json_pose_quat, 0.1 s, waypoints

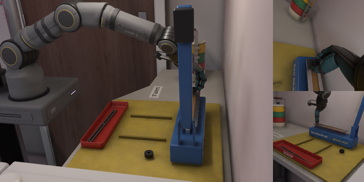R 656 75 116, 0 -1 -100, 67 74 -1, 23, tips 13 22 105, 17 58 105, 3 57 105. Base. Camera 716 -825 491, -26 89 -39, 97 25 -7
{"arm": {"position": [0.656, 0.075, 0.116], "rotation": [0.000, -0.359, -0.933, 0.003], "gripper": 0.023, "thumb": [0.013, 0.022, 0.105], "index": [0.017, 0.058, 0.105], "middle": [0.003, 0.057, 0.105]}, "base": [0.000, 0.000, 0.000]}

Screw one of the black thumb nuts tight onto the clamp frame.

{"arm": {"rotation": [0.002, -0.578, -0.816, 0.002], "gripper": 0.005, "thumb": [0.014, 0.039, 0.100], "index": [0.018, 0.048, 0.103], "middle": [0.004, 0.054, 0.104]}}
